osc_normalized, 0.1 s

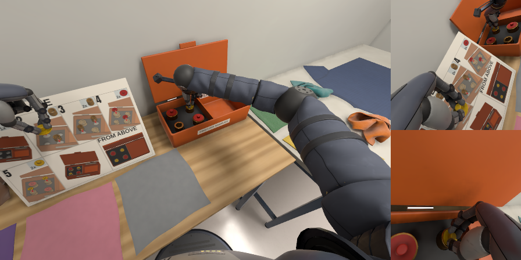R 654 -59 937, 0 0 -100, 94 -33 0, 5, tips 16 36 123, 24 57 124, 6 56 125, -10 43 56, -22 42 51. L 418 324 1113, 0 0 -100, -94 34 0, 5, tips 15 -35 124, 24 -53 126, 6 -56 124, -10 -43 56, -22 -42 50. Base. Head -8 50. Camera 127 -10 1386, 64 -9 -77, -14 -99 0

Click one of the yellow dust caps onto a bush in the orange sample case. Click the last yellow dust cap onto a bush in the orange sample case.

[0.000, 0.000, 0.000, 0.000, 0.000, 0.000, 1.00, 0.002, -0.035, 0.008, 0.007, 0.015, 0.005, 0.004, 0.024, 0.007, 0.000, 0.000, 0.000, 0.000, 0.000, 0.000, 0.000, 0.000, 0.000, 0.000, 0.000, 0.000, 1.00, 0.000, 0.000, 0.000, 0.000, 0.000, 0.000, 0.000, 0.000, 0.000, 0.000, 0.000, 0.000, 0.000, 0.000, 0.000, 0.000, 0.000, 0.000, 0.000, 0.000]
